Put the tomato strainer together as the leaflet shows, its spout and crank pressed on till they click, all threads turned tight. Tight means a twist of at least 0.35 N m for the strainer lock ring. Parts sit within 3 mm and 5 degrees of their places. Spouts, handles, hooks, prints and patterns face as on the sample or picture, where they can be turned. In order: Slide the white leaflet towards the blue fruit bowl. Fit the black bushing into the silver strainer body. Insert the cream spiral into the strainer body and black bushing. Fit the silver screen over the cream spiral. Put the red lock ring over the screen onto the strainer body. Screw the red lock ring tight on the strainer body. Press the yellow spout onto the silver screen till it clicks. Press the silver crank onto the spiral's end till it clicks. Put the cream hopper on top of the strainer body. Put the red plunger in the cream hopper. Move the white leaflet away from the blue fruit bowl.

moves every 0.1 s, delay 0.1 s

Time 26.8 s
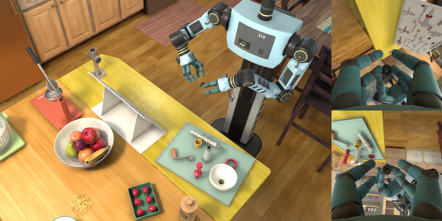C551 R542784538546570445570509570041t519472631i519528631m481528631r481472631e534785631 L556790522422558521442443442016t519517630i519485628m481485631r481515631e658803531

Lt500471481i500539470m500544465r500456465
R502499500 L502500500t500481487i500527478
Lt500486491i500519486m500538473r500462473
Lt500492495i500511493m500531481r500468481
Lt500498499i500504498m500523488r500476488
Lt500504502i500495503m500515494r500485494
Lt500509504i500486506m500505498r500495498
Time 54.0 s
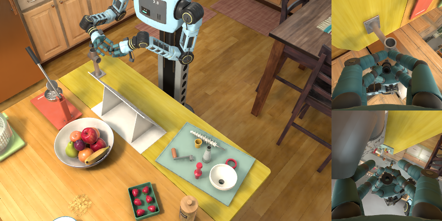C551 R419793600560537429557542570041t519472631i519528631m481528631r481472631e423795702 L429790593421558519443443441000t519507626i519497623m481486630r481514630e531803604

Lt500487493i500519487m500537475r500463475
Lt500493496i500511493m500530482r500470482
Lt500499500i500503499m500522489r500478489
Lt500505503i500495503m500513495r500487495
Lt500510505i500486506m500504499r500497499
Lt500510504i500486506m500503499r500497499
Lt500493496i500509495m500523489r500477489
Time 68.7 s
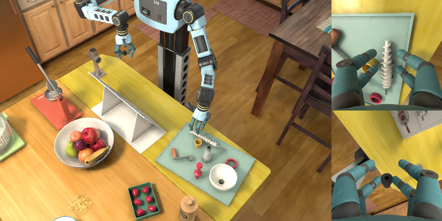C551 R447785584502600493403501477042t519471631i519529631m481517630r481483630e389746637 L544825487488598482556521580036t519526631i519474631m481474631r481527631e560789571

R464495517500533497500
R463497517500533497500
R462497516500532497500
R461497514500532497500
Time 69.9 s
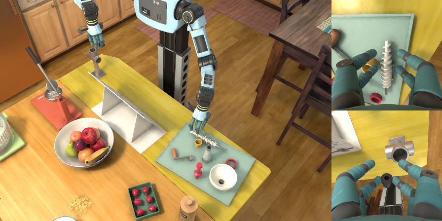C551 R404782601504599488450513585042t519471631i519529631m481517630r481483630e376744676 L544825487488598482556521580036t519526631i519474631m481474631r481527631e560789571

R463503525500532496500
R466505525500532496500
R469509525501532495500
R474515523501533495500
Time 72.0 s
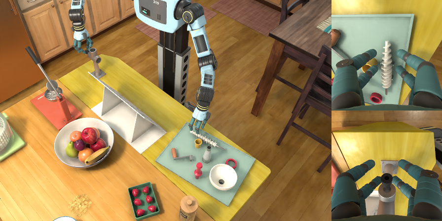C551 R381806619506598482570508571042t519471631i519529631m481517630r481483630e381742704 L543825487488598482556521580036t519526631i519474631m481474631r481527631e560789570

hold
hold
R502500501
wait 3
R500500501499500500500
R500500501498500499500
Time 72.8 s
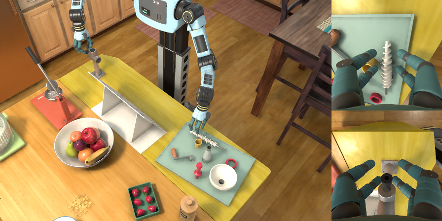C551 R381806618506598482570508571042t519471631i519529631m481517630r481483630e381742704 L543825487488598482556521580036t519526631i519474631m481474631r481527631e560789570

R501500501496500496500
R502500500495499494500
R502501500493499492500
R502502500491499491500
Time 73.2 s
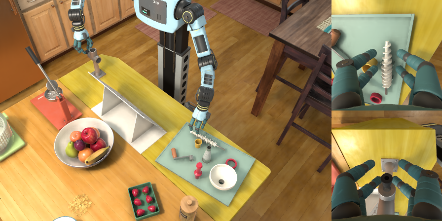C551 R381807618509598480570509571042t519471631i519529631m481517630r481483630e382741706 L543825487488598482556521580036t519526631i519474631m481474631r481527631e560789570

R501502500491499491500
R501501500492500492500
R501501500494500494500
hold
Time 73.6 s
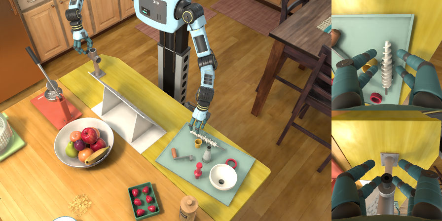C551 R382807618520593469570508571042t519471631i519529631m481517630r481483630e383740708 L543825487488598482556521580036t519526631i519474631m481474631r481527631e560789570

R500500501498500499500
hold
hold
hold
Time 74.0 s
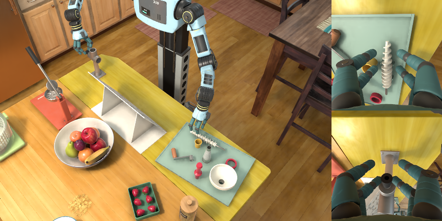C551 R382807617523591466571509570042t519471631i519529631m481517630r481483630e384739709 L543825487488598482556521580036t519526631i519474631m481474631r481527631e560789570

R502499500
R502499500501500500500
R502499499501499501500
R502499499
R503499498501500501500
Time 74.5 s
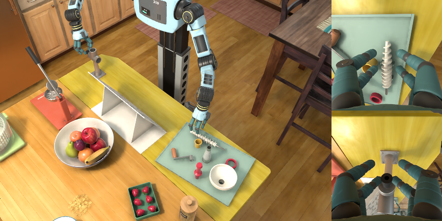C551 R382807617522592467570508571042t519471631i519529631m481517630r481483630e383739709 L543825487488598482556521580036t519526631i519474631m481474631r481527631e560789570

R504499498501500501500
R504499498
R504499498
R504499498
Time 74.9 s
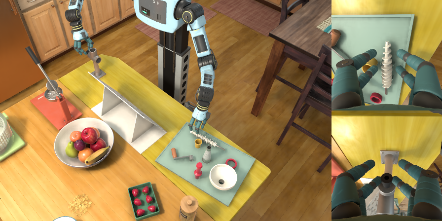C551 R383807617521592468570508571042t519471631i519529631m481517630r481483630e383740708 L543824487488598482556521580036t519526631i519474631m481474631r481527631e560789570

hold
R504499498
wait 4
R503499499
R502499500501500501500
hold
R501499501501500502500
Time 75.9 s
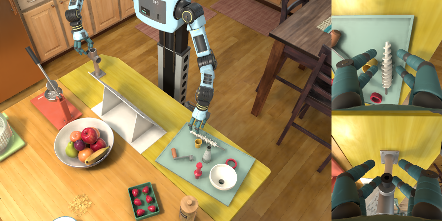C551 R383807617521592468570508571042t519471631i519529631m481517630r481483630e383740708 L543824487488598482556521580036t519526631i519474631m481474631r481527631e560789570

R500499502501500501500
R500499502501500501500
R500499502 L501500501
hold
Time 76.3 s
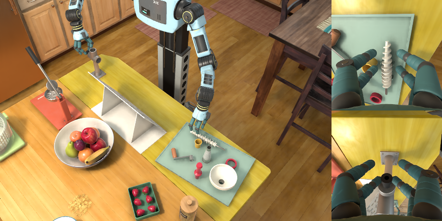C551 R383807617520593469570508571042t519471631i519529631m481517630r481483630e383740708 L543825487488598482556521580036t519526631i519474631m481474631r481527631e560789570

hold
R500500502
hold
hold
Rt500505500i500494500m500502501r500498501
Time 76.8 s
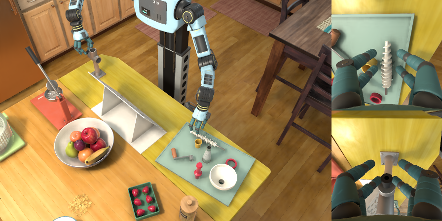C551 R383807617520593470570508571042t519471631i519529631m481517630r481483630e383740708 L543825487488598482556521580036t519526631i519474631m481474631r481527631e560789571

R500499501
Rt500501500i500498500m500500501r500500501
Rt500502500i500498500m500505500r500495500
R501500500m500506500r500494500
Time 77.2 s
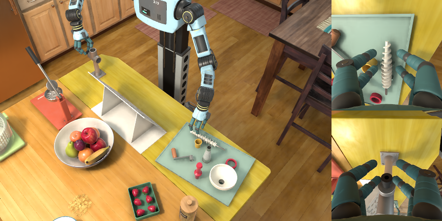C551 R383807617520593470570508571034t519475631i519525631m481519631r481481631e383740708 L543825487488598482556521580036t519526631i519474631m481474631r481527631e560789571

Rr500495500
R502500500m500502500r500498500
R502499500
Rr500501500 L500501501
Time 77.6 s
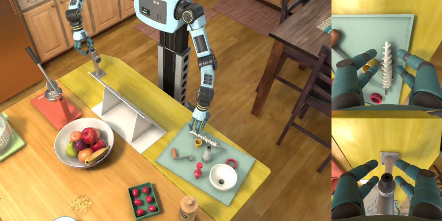C551 R383807617520593470570508571032t519476631i519524631m481524631r481476631e383740708 L543825487488598482556521580036t519526631i519474631m481474631r481527631e560789571

L500504500
L500507500
R500500501 L499510499
R499501503497500497500 L499513499
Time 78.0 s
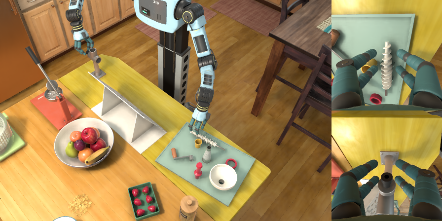C551 R383807617520593470570508571032t519476631i519524631m481524631r481476631e383740708 L543826487488598482556521580036t519526631i519474631m481474631r481527631e560789571

R497502504494499493500 L499514498
R495503507489498489500 L499514499
R492504509485498485500 L499513499
R492505511483498483500 L499511499
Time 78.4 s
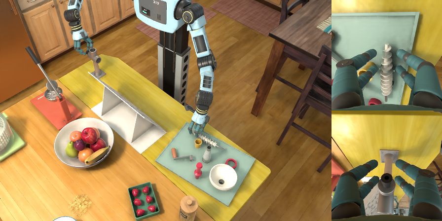C551 R382808617527590464570508571032t519476631i519524631m481524631r481477631e384739710 L543831486488598482556521580036t519526631i519474631m481474631r481527631e559789571

R493505511484499484500 L499507499
R497504510487499487500 L500504500
R501503509491499492500
R504502507494499495500
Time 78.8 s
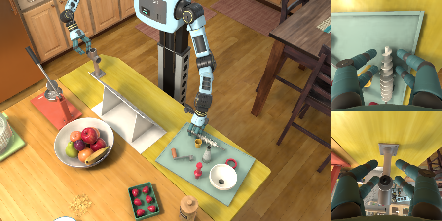C551 R380809620543575449570508571032t519476631i519524631m481524631r481477631e385737713 L542834485488598482556521580036t519526631i519474631m481474631r481527631e558790570

R505500505
R504500504
hold
hold
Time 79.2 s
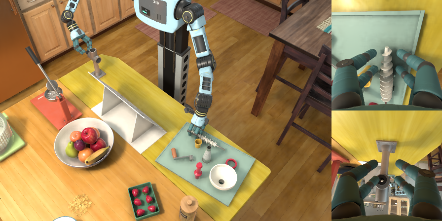C551 R381810622547570446570509571032t519476631i519524631m481524631r481477631e386737714 L542834485488598482556521580036t519526631i519474631m481474631r481527631e559790571

hold
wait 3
L502500500
hold
hold
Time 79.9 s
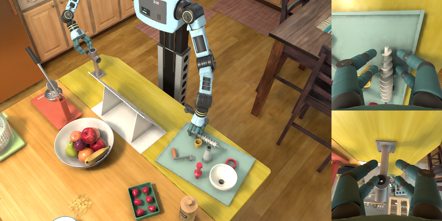C551 R382810622547570446570509571032t519476631i519524631m481524631r481477631e386737714 L542834485488598482556521580036t519526631i519474631m481474631r481527631e559790571

hold
Lt500494500i500505500m500505500r500495500
hold
Lt500494500r500495500
Lt500494500i500505500m500505500r500495500
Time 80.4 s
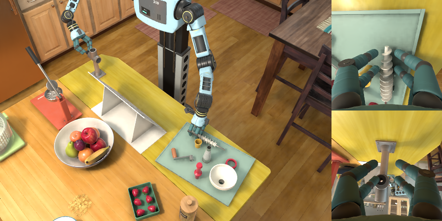C551 R382810622547570446570509571032t519476631i519524631m481524631r481477631e386737714 L543834485488598482556521580027t519521631i519477631m481478631r481523631e559790570

Lt500494500i500505500m500504500r500495500
Lt500494500m500505500r500495500
Lt500499500i500505500m500499500r500500499
Li500505500
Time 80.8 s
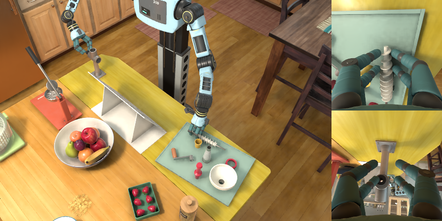C551 R382810622547570446570509571032t519476631i519524631m481524631r481477631e386737714 L543834485488598482556521580017t519515632i519482631m481480631r481520631e559790570

Lt500492497i500508497m500511497r500489497
Lt500478490i500526487m500531486r500469486
Lt500468481i500540472m500544471r500456471
Lt500467478i500544465m500547464r500454465
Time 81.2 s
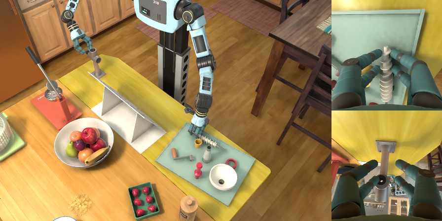C551 R382810622547570446570509571032t519476631i519524631m481524631r481477631e386737714 L543834485488598482556521580013t519513631i519484631m481481631r481518631e559790570

R501499501 Lm500547464r500455466
Lt500469479
hold
Lt500469480
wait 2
Rt500505500i500494500m500495500r500505500 L500498501
R501500500 L500496501
R502500500t500505500i500494500m500495500r500505500 L501491501
Rt500505500i500494500m500495500r500505500 L501486501
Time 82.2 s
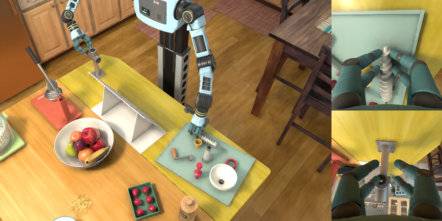C551 R382810622547570446570509571024t519480631i519520631m481521631r481480631e386736714 L542834485488598482556521580011t519512630i519485631m481481631r481517630e559790570

R502500501501501501500t500505500m500495500r500505500 L501482501
Rt500503499i500494498m500495499r500505499 L501479501
R501500500t500513495i500480491m500481492r500519492 L501479501
Rt500505498i500492497m500492497r500508497 L501481501
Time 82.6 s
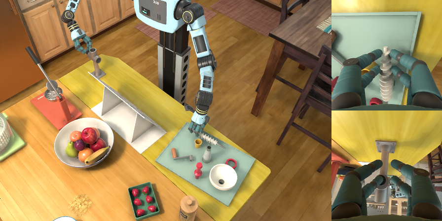C551 R382810622546571446570509571014t519485631i519515631m481516631r481484631e386736714 L543830485488598482556521580011t519512630i519485631m481481631r481517630e559789570

Rt500510496i500486493m500485493r500515493 L500486501
Rt500494503i500509504m500507504r500492504 L500491500
L500495501
Rm500507503r500492503
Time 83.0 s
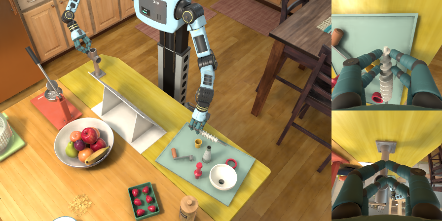C551 R382810622546571446570509571000t519491629i519505628m481507628r481494628e386737714 L543824485488598482556521580011t519512630i519485631m481481631r481517630e560788569

Rr500496501
hold
hold
R501500501 L499494502499503500500
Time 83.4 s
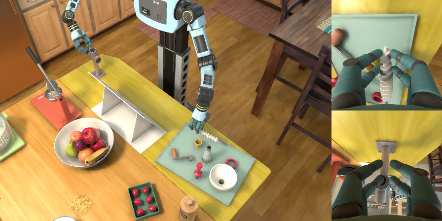C551 R382810622546571446570509571011t519486631i519513631m481514631r481486631e386736714 L543823485488598482556521580011t519512630i519485631m481481631r481517630e560788569

R502500501 L497488503498507499500e507496499
R503500500 L493478506497513498500e514493499
R503499499 L489469509496520497500e518490498
R504499498 L486459512495526497500e524485496
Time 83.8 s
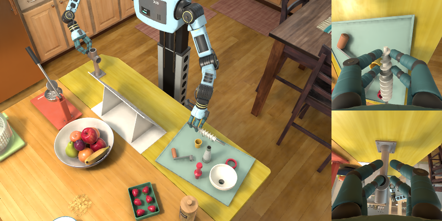C551 R383810622546571446570509571012t519486631i519513631m481514631r481486631e386736714 L541819486487597481564522574011t519512630i519485631m481481631r481517630e562787569

R504499497 L483453514494530496500e524481494
R504499497 L482449515494532496500t500470481i500544464m500547463e527475492
R504499497 L482448515493533496500e528469490
R505499497 L482449515493533496500e528465489
